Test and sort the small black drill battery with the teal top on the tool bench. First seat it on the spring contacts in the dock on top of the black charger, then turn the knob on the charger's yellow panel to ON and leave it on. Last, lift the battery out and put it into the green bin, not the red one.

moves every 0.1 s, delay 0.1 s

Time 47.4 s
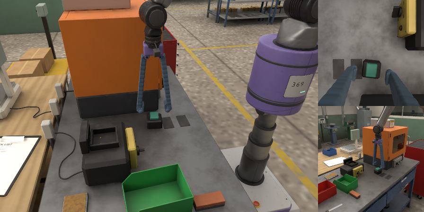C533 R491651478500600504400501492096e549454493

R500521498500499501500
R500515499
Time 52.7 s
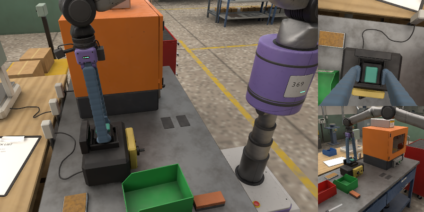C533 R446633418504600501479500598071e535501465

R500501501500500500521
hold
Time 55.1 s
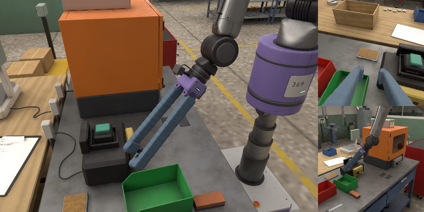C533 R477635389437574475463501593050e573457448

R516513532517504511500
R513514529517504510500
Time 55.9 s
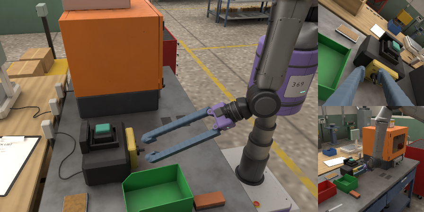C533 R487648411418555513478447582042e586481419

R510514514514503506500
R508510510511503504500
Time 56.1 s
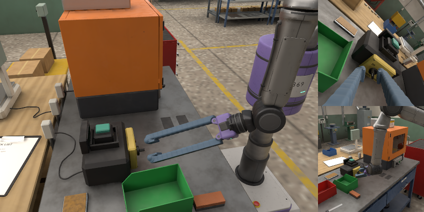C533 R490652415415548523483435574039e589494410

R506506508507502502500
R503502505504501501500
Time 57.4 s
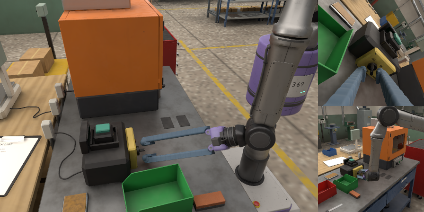C533 R483659421415544528486429569033e584506409

hold
R500499501
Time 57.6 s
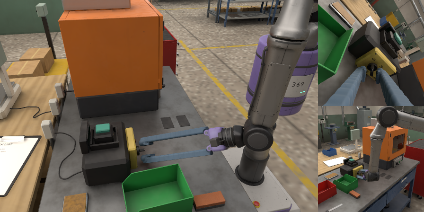C533 R482659421415544528486429569033e583506410

R500499501500500500489
R500499501
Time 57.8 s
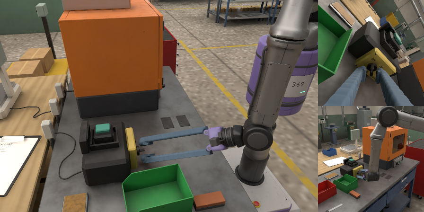C533 R482659421414544528486429569033e583506410

hold
hold
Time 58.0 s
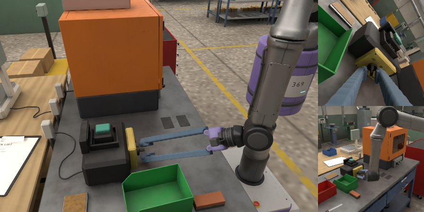C533 R482659421414544528486429569022e583506410

R500499501500500500478
R499499501
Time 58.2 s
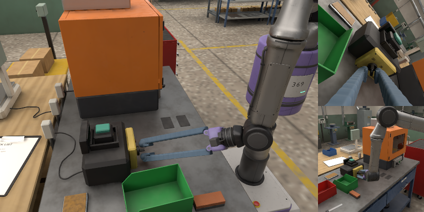C533 R482659421414544528486429569017e583506410

hold
hold
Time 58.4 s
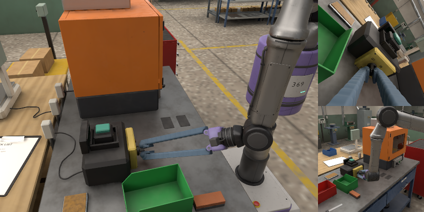C533 R482659421414543528486429569009e583506410

hold
hold
R499500500495500498500
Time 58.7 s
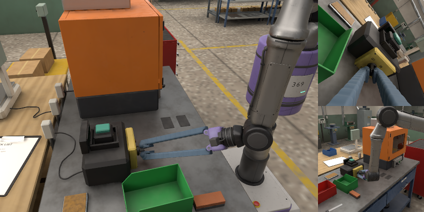C533 R482659421414544528486429569009e583506410

R499500499490500497500
R499500499486500497500
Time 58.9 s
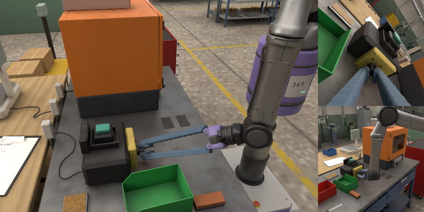C533 R482659421415546525485432572009e583504410

R499500499483500496500
R499500499482501496500
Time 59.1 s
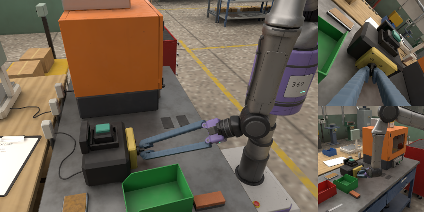C533 R482659421416550519483441579009e581499413

R499500500482501496500
R499500500482502496500
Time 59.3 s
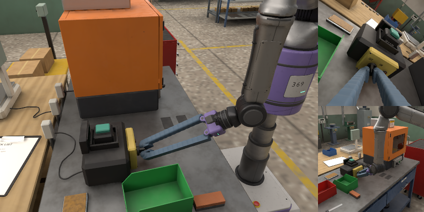C533 R482659421417555511481454587009e577494418

R499500500481502495500
R499500500482502495500
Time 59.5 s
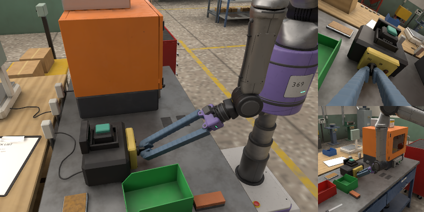C533 R482659420419559503479467592009e574490423

R498500501482502495500
R498500501482502495500
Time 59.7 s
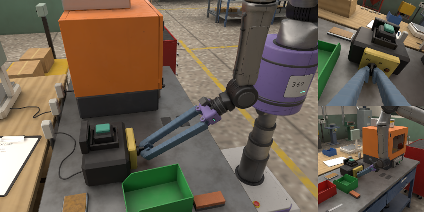C533 R482659420421561494478481596009e569486428

R498500501482501495500
R498499501482501496500
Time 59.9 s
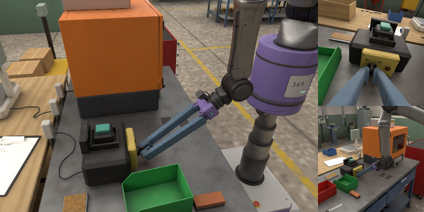C533 R483659420423562485478496597009e565485434

R498499501481502496500
R498499501481502495500
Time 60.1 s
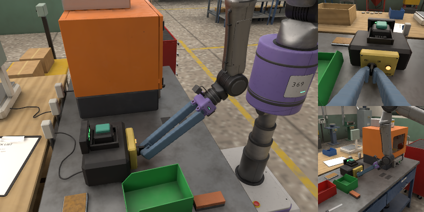C533 R483659419425561474478514597009e556486442

R497499501481501495500
R497499501481501495500
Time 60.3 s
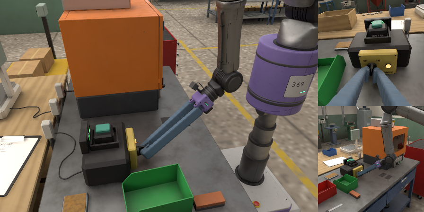C533 R483659419427560468479524595009e553487446

R498499501481501495500
R498499501481501495500
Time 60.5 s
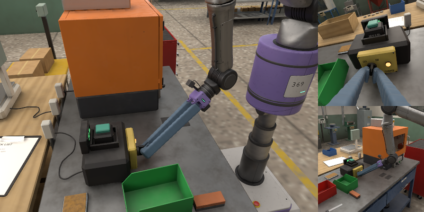C533 R483659419429557459479538590009e547490452

R498499501482501495500
R497499501482502495500
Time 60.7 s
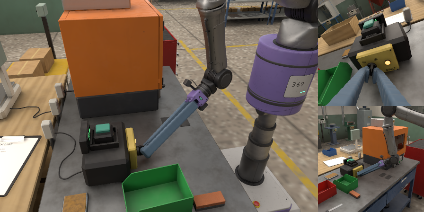C533 R483659419431553451480552583009e540495460

R497499501482502495500
R497499501486501496500
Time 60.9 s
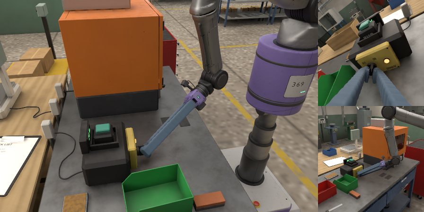C533 R483659418432548444483563575009e535500466

R497499501490501497500
hold
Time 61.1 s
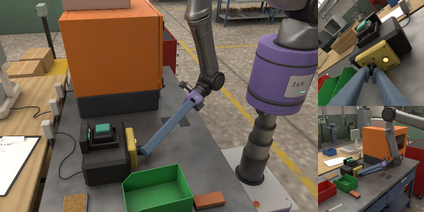C533 R483659418434543439484572568009e529508473

hold
R497500502500501499522
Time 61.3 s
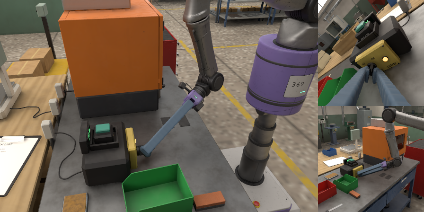C533 R483659418434543439485572567009e529508474

hold
hold
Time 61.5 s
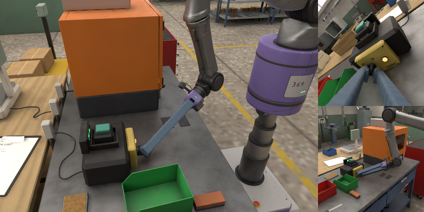C533 R483659419434543439485573567023e529508474

R501498500
hold
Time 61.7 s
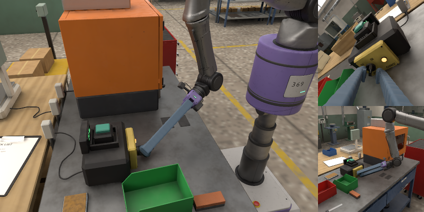C533 R482659419434543439485573567031e529508474

hold
R502498502
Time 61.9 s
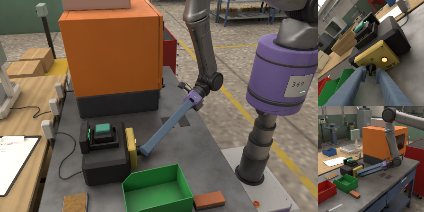C533 R482659419434543439486573567031e529507474

R508494507
R514490513501500500511
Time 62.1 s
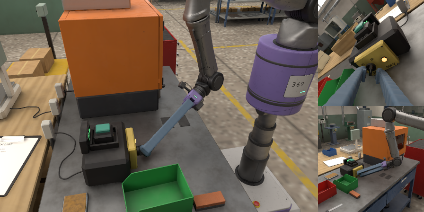C533 R484658420434543439486573567031e529507474

R518486517506500500500
R516483517512500500516
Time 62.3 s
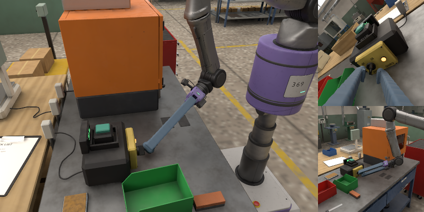C533 R487656423434544440486571569042e529506475

R506479511516500500500
R494476504517501499509
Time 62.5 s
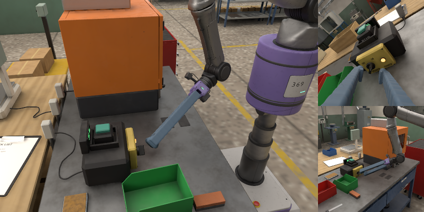C533 R490651426433551446485562577052e535492473

R485472499516502499500
R481467495516502500500
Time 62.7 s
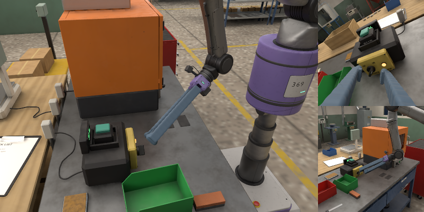C533 R487647426433556451486555582062e539485471

R477464494517502501510
R474462493518503501500
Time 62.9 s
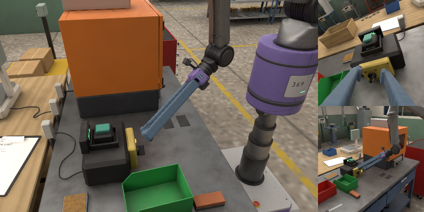C533 R481639425432562460486542590072e553465467

R471462492517503500511
R470463490516503499500
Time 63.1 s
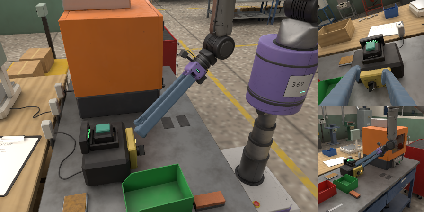C533 R477633424431565467487533593077e558459466

R469466491515502499510
R473471492513500499500
